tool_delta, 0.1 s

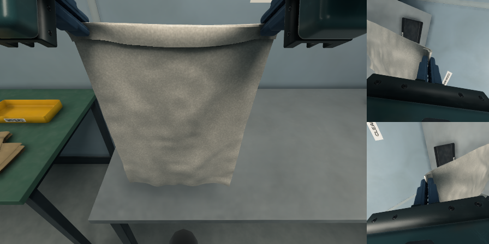R 116 52 264, 0 58 82, 0 82 -58, 4. L -139 53 265, 0 59 81, 0 -81 59, 4. Base. Head 0 40. Camera 1384, 0 64 77, 100 0 0

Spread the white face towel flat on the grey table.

R500500500500500500496 L500500500500500500498 B497487500
